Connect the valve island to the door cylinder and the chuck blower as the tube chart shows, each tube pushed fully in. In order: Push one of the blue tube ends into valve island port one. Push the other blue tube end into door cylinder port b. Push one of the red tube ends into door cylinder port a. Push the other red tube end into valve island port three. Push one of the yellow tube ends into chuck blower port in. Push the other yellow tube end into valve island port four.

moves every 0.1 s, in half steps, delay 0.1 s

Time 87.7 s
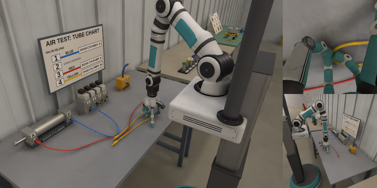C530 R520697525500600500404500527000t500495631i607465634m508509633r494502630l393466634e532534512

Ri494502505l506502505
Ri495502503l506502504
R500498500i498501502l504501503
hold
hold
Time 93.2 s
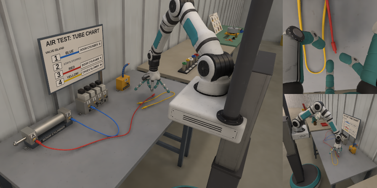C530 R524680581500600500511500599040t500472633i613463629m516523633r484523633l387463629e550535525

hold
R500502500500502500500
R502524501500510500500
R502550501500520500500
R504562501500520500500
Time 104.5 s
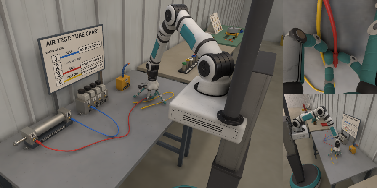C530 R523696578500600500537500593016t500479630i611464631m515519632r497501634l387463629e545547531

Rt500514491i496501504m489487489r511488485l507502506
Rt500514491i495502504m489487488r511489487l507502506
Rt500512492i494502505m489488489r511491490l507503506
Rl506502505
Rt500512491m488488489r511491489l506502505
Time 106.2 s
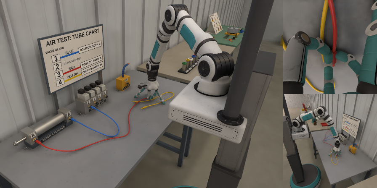C530 R523696578500600500537500593008t500486630i606466636m513513633r499496631l395466636e545547531

hold
hold
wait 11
R501498498
R501492498
R503480497m486486485
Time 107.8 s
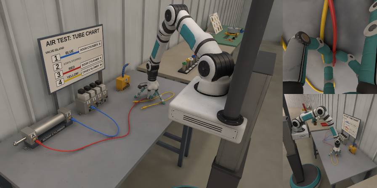C530 R522696578500600500537500593008t500487630i603466637m513513633r499496631l396466637e546546530

R503466497
R501452498l502501501
R501448498t500513489i499500500m487487486r511491487l503501502
R501466498t500509492i497501502m489490489r509494490l507502504
Rt500505495i496501502m491493492r507498494
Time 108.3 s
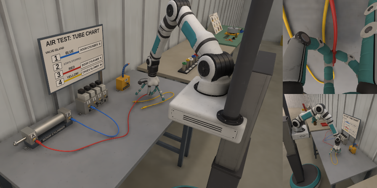C530 R523687578500600500537500593008t500486630i597468642m513513633r499496631l401468641e547539527

Rt500500498i497501502m493496495r504501497l507502504
Rt500496501i499500500m496498498r502505501l507502504
Ri507498496m496498498l500501500
Ri511497493l495499496
R501504498t500505497i513496491m493493494r506499497l491497494
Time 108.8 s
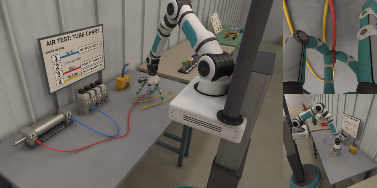C530 R523686578500600500537500593010t500483630i591470645m512515634r498498631l410471646e547539527

R501522498t500512492m490487488r510493491l494498496
R501536498t500516488i504499497m487484484r512490486l500499500
R501538498t500511491i499500501m488487486r510493489l507502504
R501530498t500507495i496501503m490490490r508497494
Rt500502498i495502503m492493493r506500497l507502503
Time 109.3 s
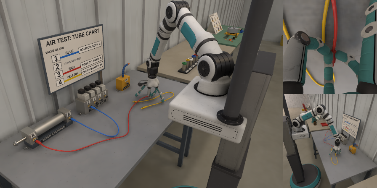C530 R523692578501600500537500593008t500486629i599468641m513513634r499496629l405469642e546543529

R501502498t500498500i494502504m494496495r503503500l507502503
Rt500495502i499500500m496499497r502506502l507503503
Rt500502499i506498496m493494494r505501498l499500500
Rt500510493i508498495m490488489r509495492l496499498
Rt500515489i504499497m488485485r511491488
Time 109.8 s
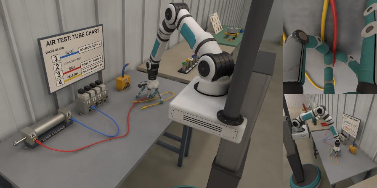C530 R523694578500600500537500593010t500483630i596469643m512515634r498498630l410471645e546545530

Rt500510493i503499497m490489489r507497493l495499497
Rt500503499i507498494m493494494r498508500l491497495
R501490498502500501500t500494503i510496492m499502498r491518504l489497493
R501478498t500496504m498499499r492518504l487496491
R501460498t500493504m500501499r491520505l488496490
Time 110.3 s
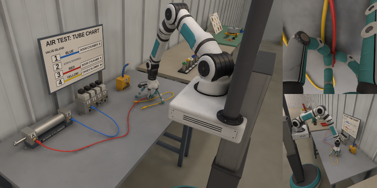C530 R523694578500600500537500593010t500486629i602467639m511515634r495501628l400468639e546544530

R501442498t500493501i505498496m501503498r492519503l491497492
R501438498t500491500i503499497m504507499r494510501
R501444498t500492500i504499497m505507500r496505500
R501466498i506499495r498500500
Rt500498500
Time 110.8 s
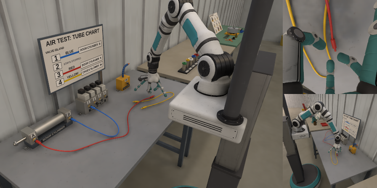C530 R523681578500600501537499593038t500473632i607465634m514520632r484524633l388464629e548535524

R501498498t500501500i503499497r500499500
Rt500501500
R501500498i501499499
R503522503500510500500i503499497
R505548507500522500500i503499497
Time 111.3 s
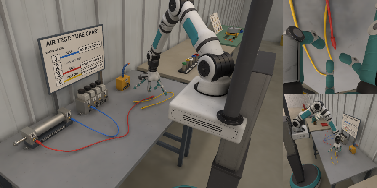C530 R523679578500600500537500593040t500472633i611464631m516523633r483523633l387464629e549534524

R504562508500522500500i501500499
R502562507500516500500i501500499
R504550501500510500500
R504534498i502499498
R501514498
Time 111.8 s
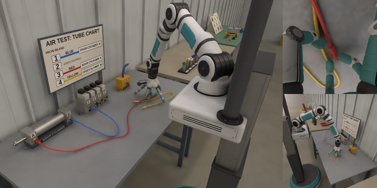C530 R523694580501600499551500586040t500472633i611464631m516523633r483523633l387464629e546545530

hold
R501502498i501500499
hold
hold
R494502492t500499502
R485502484500502500500
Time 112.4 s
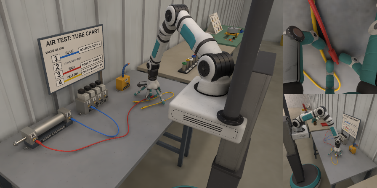C530 R523696580500600500551500586039t500473631i611464631m516523633r483523633l387464629e546547531

R478502479i502499498
R480504478t500496503
R486504483t500494504
Rt500493505
Rt500499504m498497500r502497500
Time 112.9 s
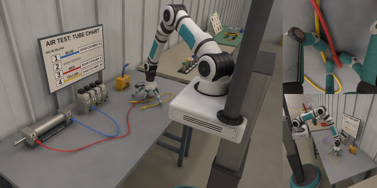C530 R519696576500600499552500585037t500476630i613463629m516523633r483523633l387464629e544546530

Rt500501503m497496500r503496500
Rt500501503m497496500r503496500
R500504497t500501503m497496500r503496500
Rt500501503m497496500r503496500
Rt500501503m500499500r503496500
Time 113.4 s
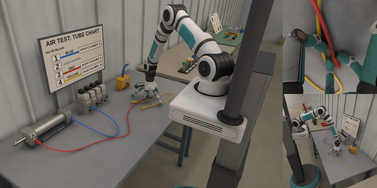C530 R519696576500600499552501585027t500480630i613463629m513518633r487518633l387464629e543546529

Rt500496502r504495499
Rm500502500r504495499
Rr504495499
Rr504496500
Rr504496500
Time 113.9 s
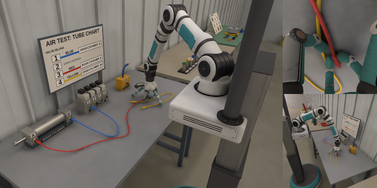C530 R519696576500600499552501585024t500479630i613463629m514518633r490512633l387464629e543546530

Rr504496499
Rr505496499
Rr505496499
Rr505496500
Rr506495501
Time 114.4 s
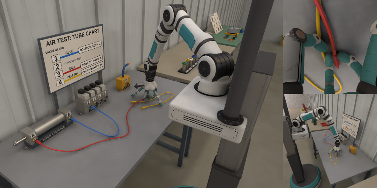C530 R519696576500600499552501585021t500479630i613463629m515518633r493507634l387464629e543546530

Rr506495500
Rr506495499
Rt500500501i499500500m497498498r503499498
Rt500507497i497501502m492492493r506494492l502500502
Rt500514492i495502505m489486488r510490486l504501503
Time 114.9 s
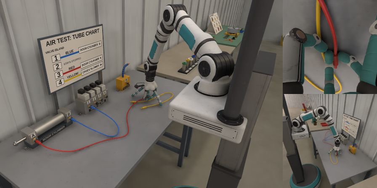C530 R519696576500600499552501585015t500479630i611464630m515518633r497500633l387464629e543546530

Rt500515490i495502505m488485487r511489485l506502505
Rt500512492i494502505r511491489l506502505
Ri493502505m488488489r510492490l506502505
Ri493503505r511492490l506502505
Rt500513490m487487488r511491488l506502504
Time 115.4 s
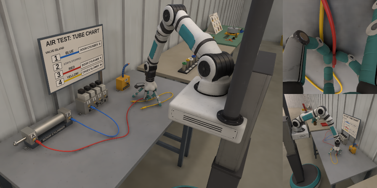C530 R519697576500600500552500585009t500485628i606465635m513513631r499495629l394465634e543547529

Rl506502504
Rt500514490i494502505r512490487l506502504
Rm486487487l506502504
Rl506502504
Rt500514489l506502504
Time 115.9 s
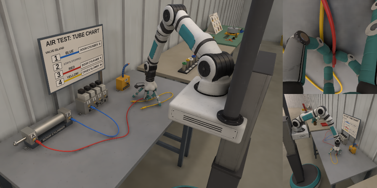C530 R519696576500600499552501585009t500486629i605466636m513512632r499495630l396466636e543546530

Rl506502504
Rm486486486
Rl506502504
Rt500515489
hold
Rt500515488l506502504
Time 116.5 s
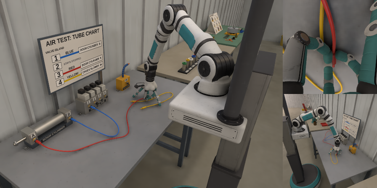C530 R519696576500600499552501585008t500486630i605466636m513512633r499495630l397466636e543546530

Rl506502504
hold
Rl506502504
hold
hold
hold
Rl506502504
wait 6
R503502500
R503498500
R501488498l506502504
R501472498l506502504
R503458497l506502504
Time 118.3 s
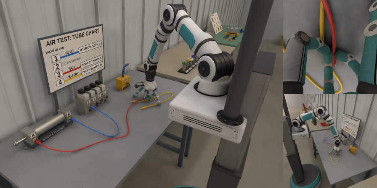C530 R519695576500600499552501585008t500486630i602466638m513512633r499495631l400468639e543546529

R503450497l506502503
R501456498l506502503
R501476498t500512490i497501502m487488488r510493488l507502503
R501492498500502500500t500508493i494502504m489491491r508496492l507502503
Rt500503497i493502504m492494494r506499496l507502503
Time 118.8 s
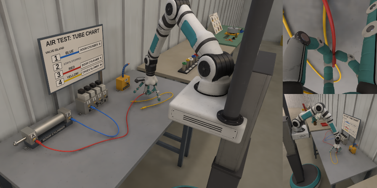C530 R519686576500600500552500586008t500486630i599467640m513512633r499496631l409471644e545538525

Rt500499500i495502503m494497497r504503499l507502503
Rt500496501i501500500m496499498r503505501l503501502
Ri504499497m496498498r503505501l494498498
R501512498t500498501i508498495l488496495
R500530497t500504497i509497493m493493494r506500497l487496493
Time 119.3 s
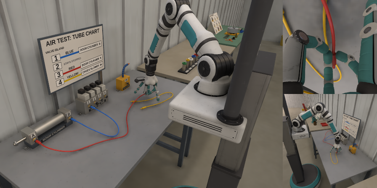C530 R519686576500600500553500585011t500482631i595469643m512515634r497497631l415472647e545538525

R500540497t500512492m489487489r510494491l491497495
R501536498t500517487i505498496m486483483r513490485l498499499
R501524498t500511491i499500500m492490490r507494491l506502503
R501508498500500500500t500506495i496501502m496495495r504497496
Rt500494504i514496488m501502504r496508506l483495487
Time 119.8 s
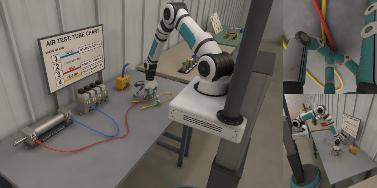C530 R519694575500600499553500585002t500487628i599468641m507508629r501497629l405469642e544545529

Rt500498505m499500504r497507506l480494486
Ri516495487r499503503
Rt500502501m497497501
Rt500499500i507497493m502504500r493513500
R501504498t500495500i504499496m505507500r492515500
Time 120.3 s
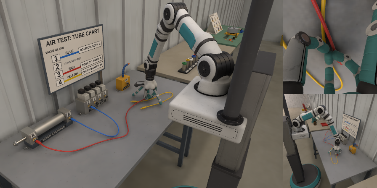C530 R519694576500600500553500585003t500485633i609465633m507508633r497500633l388464630e544544528

R503502500t500501500i504499496m501503500r495510500
R503490500t500499500m503505502r497506500
R503474500t500498500m503505502r498504500
R501452498t500494500m505507501r496506500
R501440498t500492500m505507500r495507500
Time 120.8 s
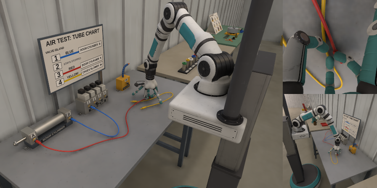C530 R519692576500600499553500585019t500482633i610464632m510514632r490514632l388464629e544543528

R501438498t500492500m505507500r494507500
R501452498m503505500
R500474500
hold
hold
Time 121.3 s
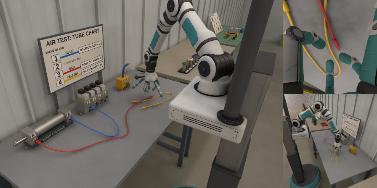C530 R519680576500600500553500585039t500473633i610464632m516522633r484522632l388464629e547534523

hold
R506524505500496500500
R511548515502494501500
R511562515502494501500
R507560511502496501500
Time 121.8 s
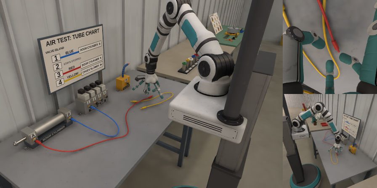C530 R520685577500600499551500586040t500472633i610464632m516523633r483523632l388464629e546538526

R505548504
R503532500
R501514498
hold
Rt500499501
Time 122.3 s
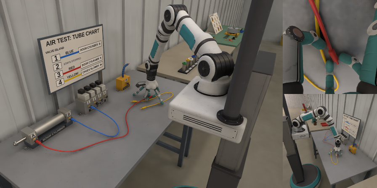C530 R521696579500600500549500587040t500473632i610464632m516523633r483523632l388464629e545547530

hold
R500500497
R492502491
R486502483
R481502476t500497502
R483504477t500496503
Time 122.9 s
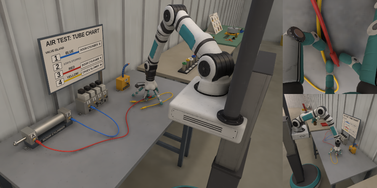C530 R519696577500600500549500587038t500475631i610464632m516523633r483523632l388464629e544547530

R487504484t500495504
Rt500494505
Rt500492506
Rt500499504i503499497m498497500r502498500
Rt500501503m497496500r503496500
